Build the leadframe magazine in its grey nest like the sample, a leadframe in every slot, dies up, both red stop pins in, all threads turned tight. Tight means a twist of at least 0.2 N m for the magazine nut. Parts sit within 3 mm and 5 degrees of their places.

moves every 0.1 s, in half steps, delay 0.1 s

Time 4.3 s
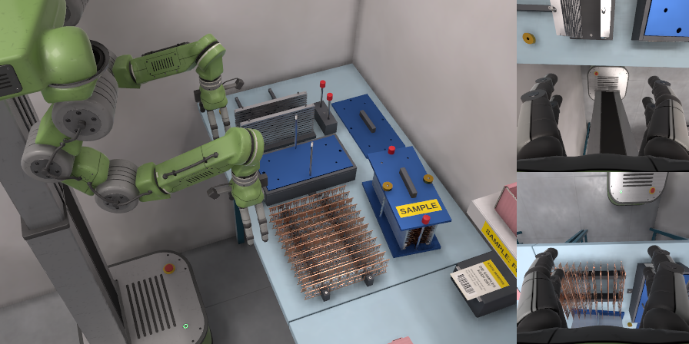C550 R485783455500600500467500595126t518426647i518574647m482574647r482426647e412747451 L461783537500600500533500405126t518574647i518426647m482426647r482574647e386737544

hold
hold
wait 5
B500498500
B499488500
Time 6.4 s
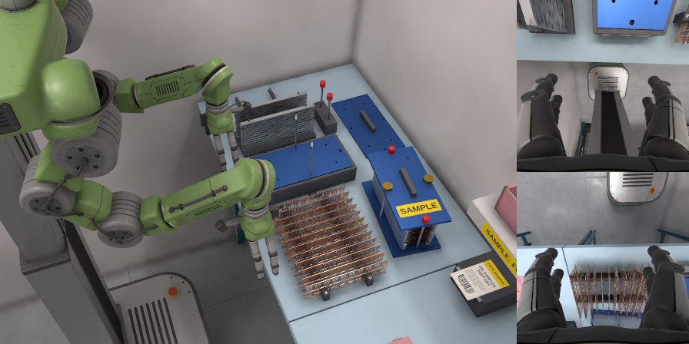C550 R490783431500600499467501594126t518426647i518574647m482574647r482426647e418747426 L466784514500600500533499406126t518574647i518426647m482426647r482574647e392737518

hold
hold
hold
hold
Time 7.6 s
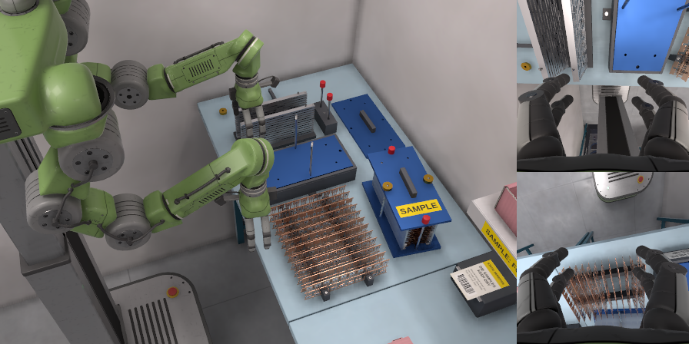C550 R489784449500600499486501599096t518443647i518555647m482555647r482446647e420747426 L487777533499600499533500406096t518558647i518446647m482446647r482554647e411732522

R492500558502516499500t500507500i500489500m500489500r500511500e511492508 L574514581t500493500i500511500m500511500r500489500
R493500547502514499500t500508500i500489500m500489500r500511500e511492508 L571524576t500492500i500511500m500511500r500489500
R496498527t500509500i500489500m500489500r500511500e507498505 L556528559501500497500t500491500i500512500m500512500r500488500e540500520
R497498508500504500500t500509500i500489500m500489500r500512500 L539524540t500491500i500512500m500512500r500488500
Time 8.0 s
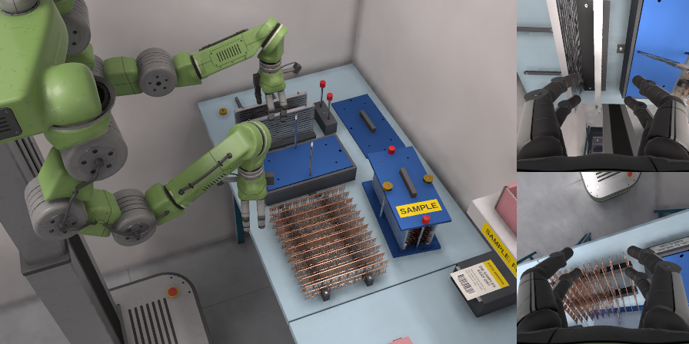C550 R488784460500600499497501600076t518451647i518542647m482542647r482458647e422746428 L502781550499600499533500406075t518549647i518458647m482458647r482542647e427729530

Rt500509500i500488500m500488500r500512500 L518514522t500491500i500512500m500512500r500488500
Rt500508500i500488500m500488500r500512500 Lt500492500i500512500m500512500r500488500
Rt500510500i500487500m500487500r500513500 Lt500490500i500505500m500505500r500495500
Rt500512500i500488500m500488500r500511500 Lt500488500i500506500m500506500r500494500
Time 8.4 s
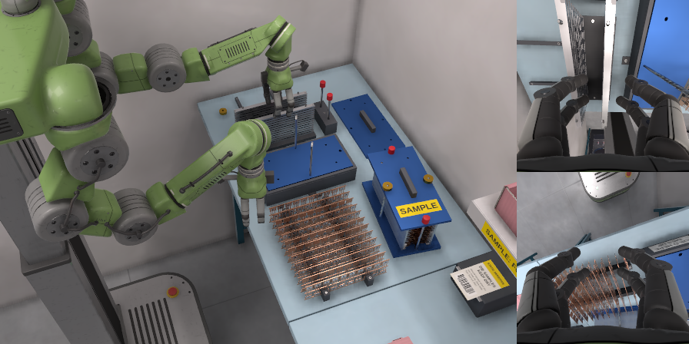C550 R488784461500600499498501600052t518461647i518529647m482529647r482472647e422746428 L506783554500600500533500406051t518539647i518472647m482472647r482528647e433728533

Rt500512500i500494500m500494500r500506500 Lt500488500
Rt500513499i500495499m500495499r500504499 Lt500497499i500507498m500507498r500493498
Rt500504499i500493498m500493498r500507498 L499500498t500487496i500522493m500522493r500478493
Rt500513496i500478492m500478492r500521492 L498498496t500497499i500503499m500503499r500497499
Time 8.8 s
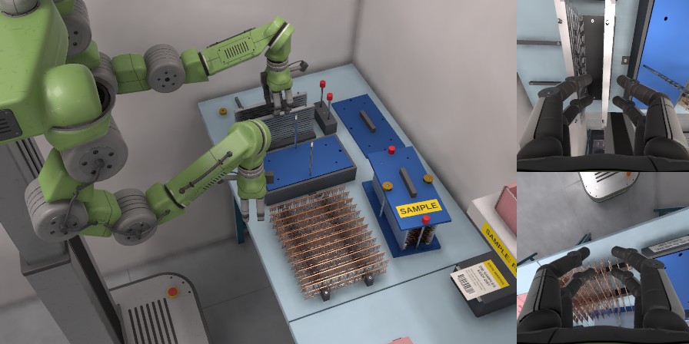C550 R488784461500600499498501600028t518476647i518520647m482520647r482480647e422746428 L506783554500600500533500406034t518528647i518478646m482478646r482522646e432729533

Rt500504500i500499500m500499500r500501500 Lt500487497i500513496m500513496r500487496
Ri500505502m500505502r500495502 Lt500503502i500488503m500488503r500512503
Rt500499502
hold
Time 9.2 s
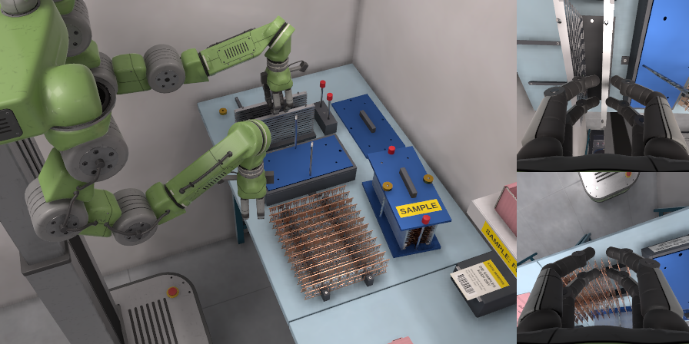C550 R488784461500600499498501600018t518481646i518515646m482515646r482485646e422746428 L506783554500600500533500406019t518520645i518485644m482485644r482515644e432729533

Ri500502500m500502500 L499510498
L502526495
L503538492
L500538496
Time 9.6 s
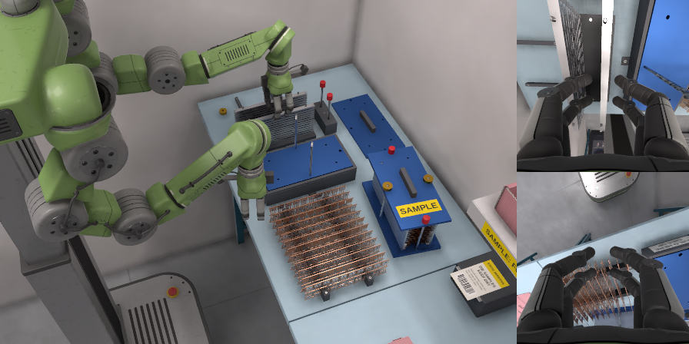C550 R488784461500600499498501600021t518482647i518518646m482518646r482482647e422746428 L507788553500600500533500406032t518524647i518476646m482476646r482524646e433731532

L499530498
L497514499
hold
hold
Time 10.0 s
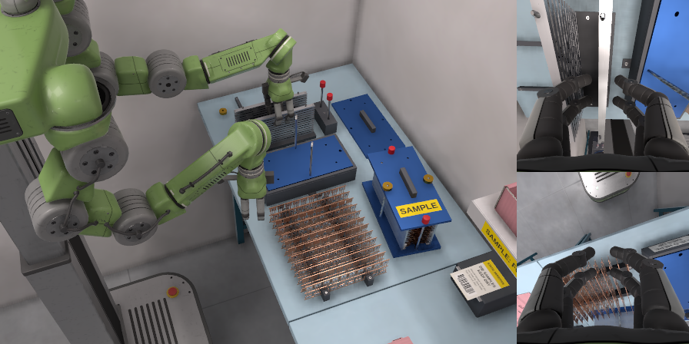C550 R488784461500600499498501600021t518482647i518518646m482518646r482482647e422746428 L507792553500600500533500406032t518524647i518476646m482476646r482524646e432733532

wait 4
L496498500
hold
hold
hold
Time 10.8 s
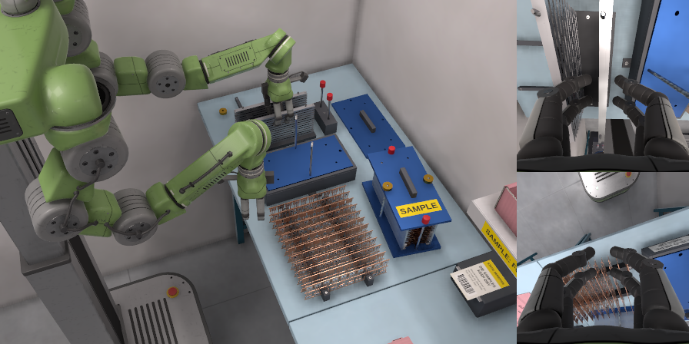C550 R488784461500600499498501600021t518482647i518518646m482518646r482482647e422746428 L507792553500600500533500406032t518524647i518476646m482476646r482524646e432733532

L500498500t500495500i500504501m500504501r500496501
hold
Lt500495500i500504500m500504500r500496500
Lt500495500i500506500m500506500r500494500
Lt500495500i500506500m500506500r500494500
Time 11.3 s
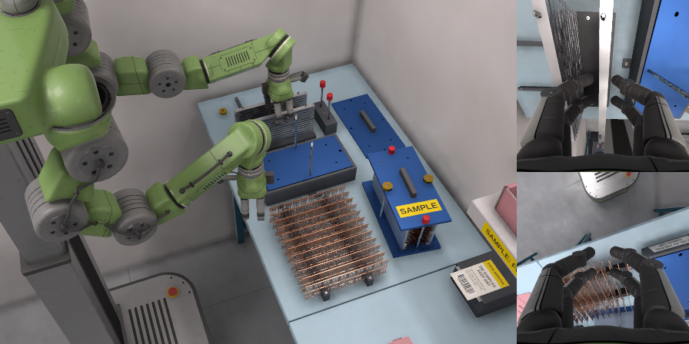C550 R488784461500600499498501600021t518482647i518518646m482518646r482482647e422746428 L507792553500600500533500406024t518519647i518479647m482479647r482521647e432733532

Lt500495500
L497498499t500495500i500506500m500506500r500494500
Lt500495500i500506500m500506500r500494500
Lt500495500i500506500m500506500r500494500
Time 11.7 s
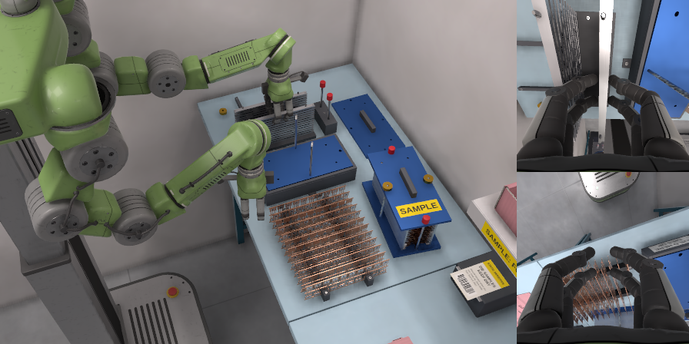C550 R488784461500600499498501600021t518482647i518518646m482518646r482482647e422746428 L507792553500600500533500406013t518514647i518485647m482485647r482515647e432733532

Lt500499499i500502499m500502499r500498499
Lt500487494i500519491m500519491r500482491
Lt500476486i500534479m500534479r500466479
Lt500468479i500543467m500543467r500457467
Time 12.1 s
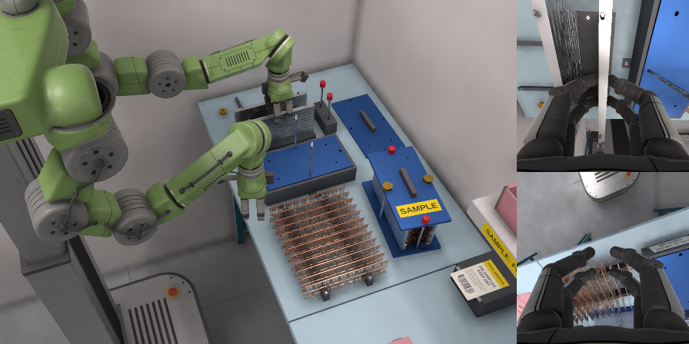C550 R488784461500600499498501600021t518482647i518518646m482518646r482482647e422746428 L507792553500600500533500406007t518511646i518489647m482489647r482511646e432733532

Lt500469480i500542469m500542469r500458469
hold
Lr500459470
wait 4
L497486499
L497466499
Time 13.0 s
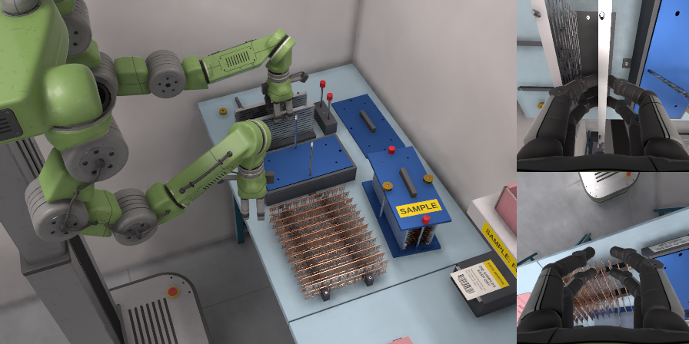C550 R488784461500600499498501600021t518482647i518518646m482518646r482482647e422746428 L507792553500600500533500406005t518510646i518489646m482489646r482510646e432733532

L499436498
L499408498
L497386499
L497376499
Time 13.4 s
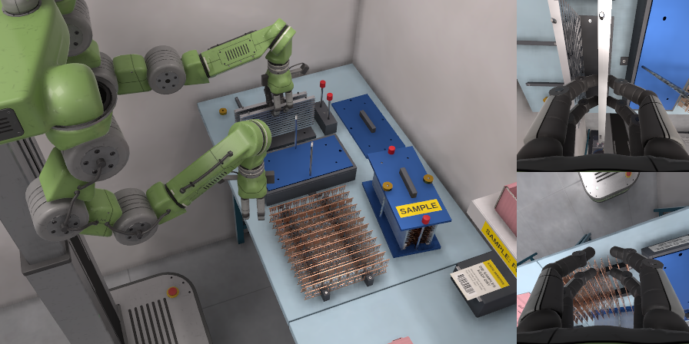C550 R488784461500600499498501600021t518482647i518518646m482518646r482482647e422746428 L507782553500600500533500406005t518510646i518489646m482489646r482510646e432728532

L497376499
L499378498
L500378500
L501376497500496500500
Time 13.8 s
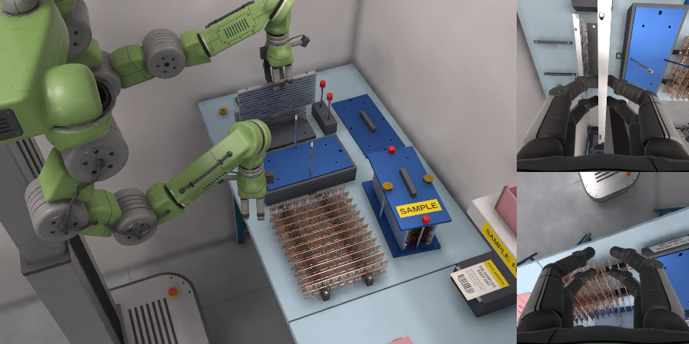C550 R488784461500600499498501600021t518482647i518518646m482518646r482482647e422746428 L506758553500600500533500406005t518510646i518489646m482489646r482510646e434715533

L501402488500478500500
L508442476500452500500
L512478467499434503500
L513492464501426502500
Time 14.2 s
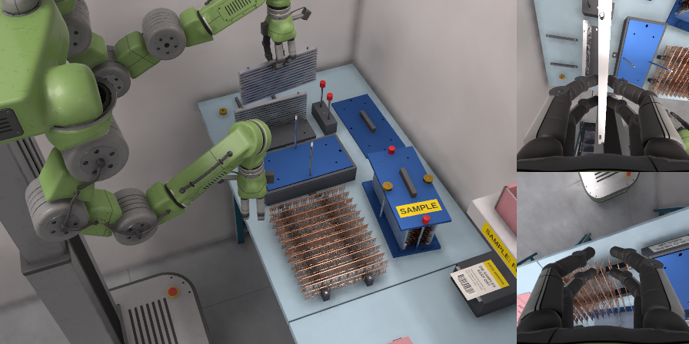C550 R488784461500600499498501600021t518482647i518518646m482518646r482482647e422746428 L508740551501600500548499412005t518510646i518489646m482489646r482510646e436702532

L515494463500424500500
L513496464500424500500e514500488
L513494464500426500500e513492486
L511494465500426500500e513494486
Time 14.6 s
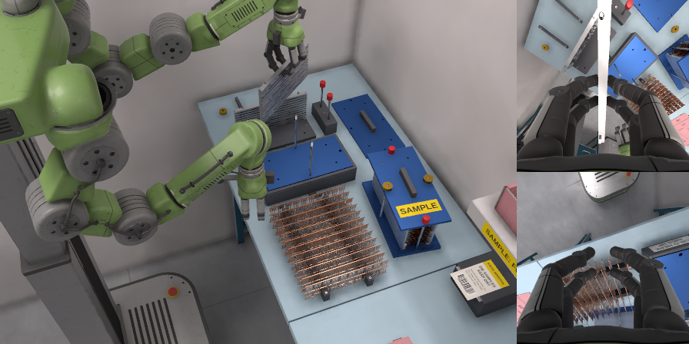C550 R488784461500600499498501600021t518482647i518518646m482518646r482482647e422746428 L511740544500600500586500449005t518510646i518489646m482489646r482510646e440704530

L513494464500424500500e515498485
L513494464500424500500e516498487
L513494464500424500500e513494486
L511494465500424500500e513494486
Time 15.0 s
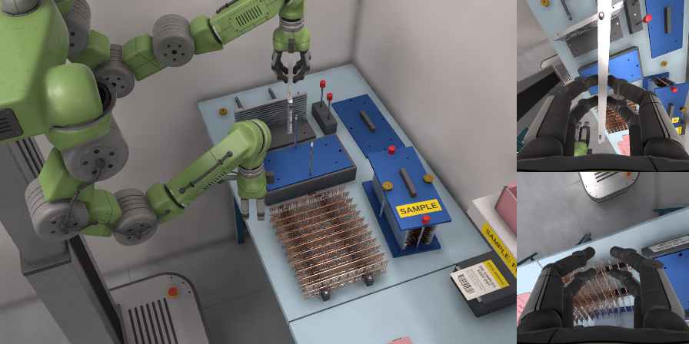C550 R488784461500600499498501600021t518482647i518518646m482518646r482482647e422746428 L515740536500600500600500501005t518510646i518489646m482489646r482510646e442703527

L513494464500424500500e513492486
L511494465500424500500e515494485
Re503498501 L511492465500424500500e518500486
L511492465500426500500e518498486
